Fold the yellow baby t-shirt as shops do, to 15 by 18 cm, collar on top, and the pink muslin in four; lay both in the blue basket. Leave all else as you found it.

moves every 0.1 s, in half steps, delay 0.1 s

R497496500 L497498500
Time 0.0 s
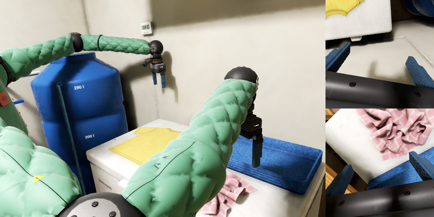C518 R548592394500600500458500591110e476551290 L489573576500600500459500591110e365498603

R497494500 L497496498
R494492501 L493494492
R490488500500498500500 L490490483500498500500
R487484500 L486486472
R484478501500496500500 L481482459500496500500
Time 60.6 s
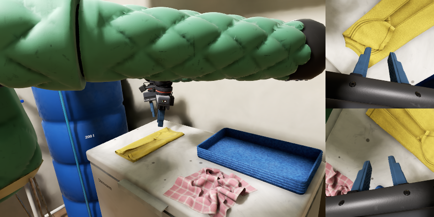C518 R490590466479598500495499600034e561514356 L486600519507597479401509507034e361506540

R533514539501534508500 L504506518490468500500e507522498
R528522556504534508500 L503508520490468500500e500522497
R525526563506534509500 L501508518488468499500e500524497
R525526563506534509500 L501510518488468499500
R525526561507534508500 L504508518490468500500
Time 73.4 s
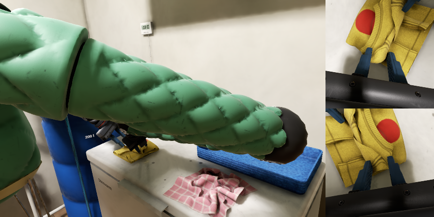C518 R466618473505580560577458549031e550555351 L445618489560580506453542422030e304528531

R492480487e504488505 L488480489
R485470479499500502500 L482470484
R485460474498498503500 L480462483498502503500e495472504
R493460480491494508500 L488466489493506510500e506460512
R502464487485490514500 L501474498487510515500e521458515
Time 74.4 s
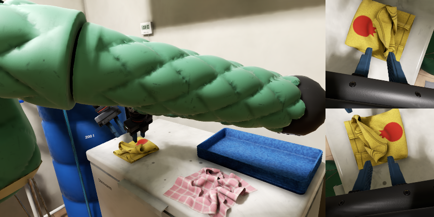C518 R465603467484588545575481563031e557539349 L442606488545588486438519424030e306513534

R502482494492496507500 L501486498492504507500
hold
hold
L500498497500502500500
hold
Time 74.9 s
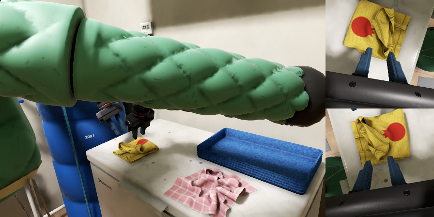C518 R465600466479589540574487566031e558535349 L443604488541589480436513425030e308511535

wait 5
L500498497
hold
hold
R502500501502498501497 L504500498500500500497
R504506508502498504496e500496507 L510504503497500500500
R509514519500498507496e497502510 L518508509493502500500
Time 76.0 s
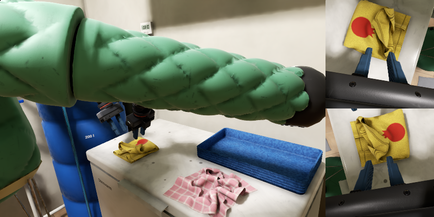C518 R465601467478589541573488567027e558535349 L443605488541589479435512425029e308511535

R511518528501496508500e494512511 L527512515491504498496
R514524535502496511496e493516512 L531516518491504498500
R515526536503496512500e492516514 L533518519488504499496
R515524536503496512496 L533518519488504499500
R513526537502496511500 L535516521490504497496
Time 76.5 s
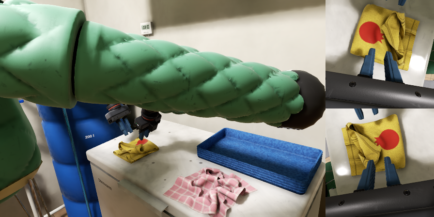C518 R469608476468586540572494569016e557537351 L451610494541586469433506426019e314513537

R513526537502496511496 L533516519490504497500e541516505
R514526535502496511500 L531520518488504499496
R510530527502496507497 L524526511493504500500
R502532514502498504500 L513530500498502499497
R498526506502500501497 L505524496
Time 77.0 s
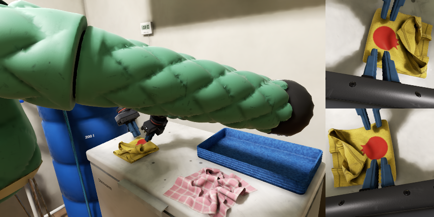C518 R472616486459582540569500572007e554542355 L459617499540582460430500429006e323517538

R497514500 L501512496500500500497
R494508495 L498506493
R493506490 L494506491
R487504483 L486504485
R484502478 L478502479
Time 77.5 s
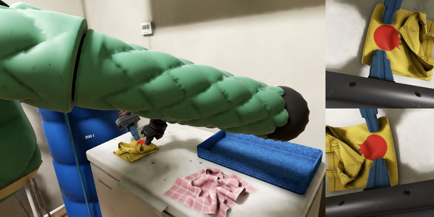C518 R471620485459582540570500572000e553545356 L459621498541582460430500429000e324520537

R479500475 L477500478
R480498473 L477498478
R480498473 L477498478
R481498476e498502499 L478500476e496500502
R479500475e500502500 L478500476e496498499
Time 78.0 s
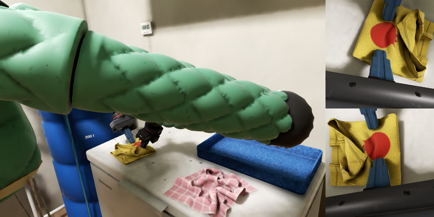C518 R466621479459582540570500572000e553547353 L452621492541582460430500429000e319520536

R479498475 L478498479e496500499
R480500473 L475498477
R480498473 L476498475
R479500472 L476498475
R479500475 L478498476
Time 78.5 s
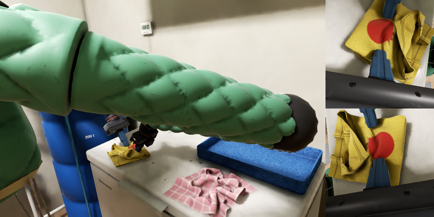C518 R460621473459582540570500572000e553548350 L446622486541582460430500429000e315519536

R479500475 L478498479
R481500476 L477500478
R480500473 L477500478
R480498473 L478498476
R479498475e498504499 L478498476
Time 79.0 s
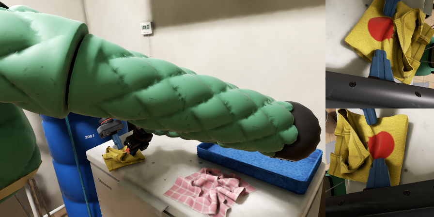C518 R455622466459582540570499572000e553551347 L440622481541582460430500429000e310519534

R479500475e498504499 L476500475
R481500476e498506496 L476500475
R479498475e498508496 L477500478
R480498473e498508496 L477500478
R482498474500500500506 L479498477500500500506
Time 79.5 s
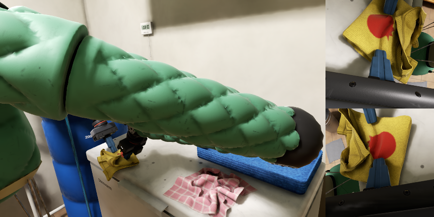C518 R449622460459582540570500572000e553553344 L433623475541582460430500429000e305519533

R487492480 L485490487e496496499
R495486486500500500509 L489482492500500500511e497490500
R498472486 L488472493e491488498
R499462484500500500510 L488464496502500501510e488484499
R508458496495500496500 L497458508505500504500
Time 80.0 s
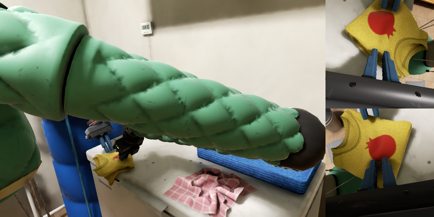C518 R447618455459582540570500572021e553553342 L429618473541582460430500429020e301518532

R520460507492500494511 L510458517507500508511
R527460515492500491500 L517460525508500509500
R527462515492500491509 L518462526508500509509
R525462513492500491500 L515462523508500509500
R523462512492500491504e508458533 L512462521508500509504
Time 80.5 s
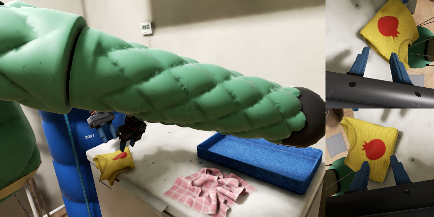C518 R453608458465587535570500571041e556544346 L432608479535587466430500428041e302512533

R517470507495500494500 L509470514508500506500
R509480504495500496500 L506482509505500504500
R504490501 L502492501
L501494498
hold
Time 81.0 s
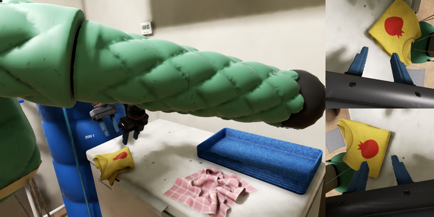C518 R456603461468590530570500571045e557537351 L434603482531590470430500429045e304509534

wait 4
L500498497
hold
R500498497501498498500 L497496498502502501500
R500498497500494497503 L493492500502506501500
R498500496500490497500 L486486502503510502500
R496500495498488496505 L480480507505516504500
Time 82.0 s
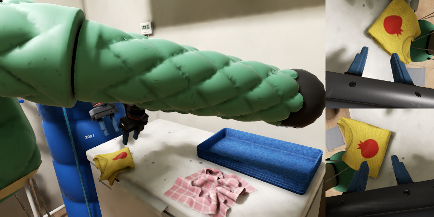C518 R456603461469590529568500574047e557536352 L433602483530590469428500431045e303509534

R496500495498484493500 L473474510505522504500e490480500
R496502495497480490504 L466472512506526505500e488478499
R496502495496476489500 L461466516508530506500e490478497
R494502495496472489504 L457462518510534507500
R494502495494472488500 L457462518511536506500
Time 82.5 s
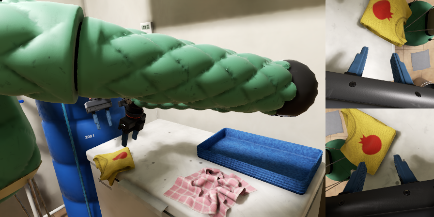C518 R455604460471593521553497585059e557533358 L424595487519593469414501450045e298503533

R495504494494472488504 L460464513511538506506
R495502494496472489500 L470472503510536503500
R496502495494472488504e491476543 L481476496513536500510
R496504495494472488500 L483480493513536500500
R496502495494470488504 L483480493513538500505
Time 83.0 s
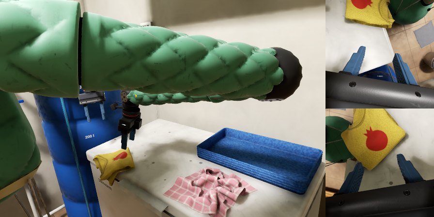C518 R454606459478597509528497596066e555527367 L415587489507597475402503482055e294499531

R495504494494470488500 L483480493511538498500
R492504497497472488500 L483478493511536498505
R489512502500472487500 L483480493511536498500
R486520502500472487500 L484480491511536498504e506488505
R485524504501470488500 L485480494513538500500
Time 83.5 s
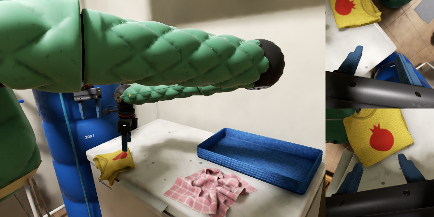C518 R452609460488599501500499600070e551523378 L411583488501599484402504518069e293498531

R486524505501472488500 L485478494511536498505
R484524505501472488500 L486480492511536498500
R485522504501474488500 L485480494511534498503
R488522503502480491500 L488482493511530498500
R492522501502486494500 L489484494508526499500
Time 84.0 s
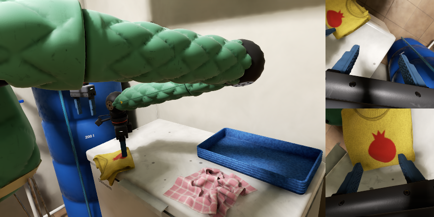C518 R448616461498600500474500597070e545522389 L407578487500600495414502550077e291495530

R497522498 L492486494506520499500
R500518497 L494488495506516499500
R500512497 L496492495504510501500
R500506497 L498496496503506500503
hold
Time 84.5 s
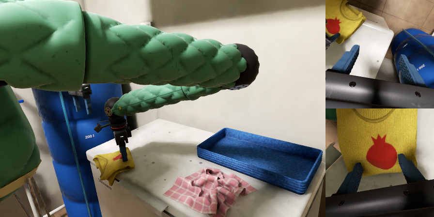C518 R447621462500600500470500595070e543525392 L405576487500600500422500563077e290495529

hold
hold
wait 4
R500498497
R500500497
hold
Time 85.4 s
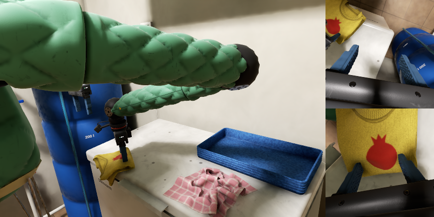C518 R447622462500600500470500595070e543525392 L405576487500600500423500564080e290495529

R500500497
R500502497
hold
R500500497
R501500498
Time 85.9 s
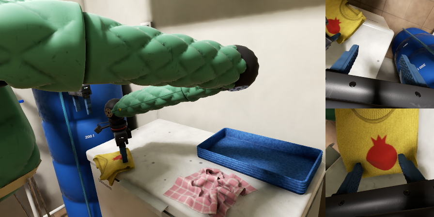C518 R447622462500600500470500595070e543526392 L405576487500600500423500564080e290495529

R500500497
R500500497
R500500497
R500500497
R500500497
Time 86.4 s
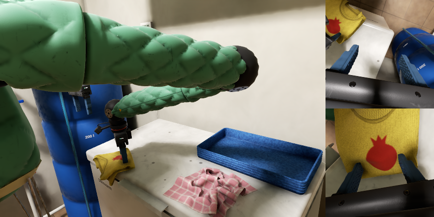C518 R447623462500600500470500595070e543526392 L405576487500600500423500564080e290495529

R501502498
hold
R500500497
hold
hold
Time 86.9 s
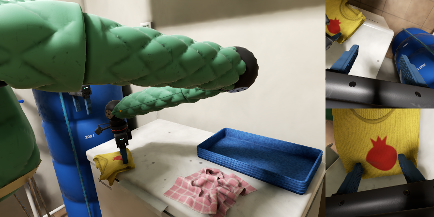C518 R447624462500600500470500595070e543526392 L405576487500600500423500564080e290495529

hold
R500502497
R500504497
R500504497
hold
R501498496
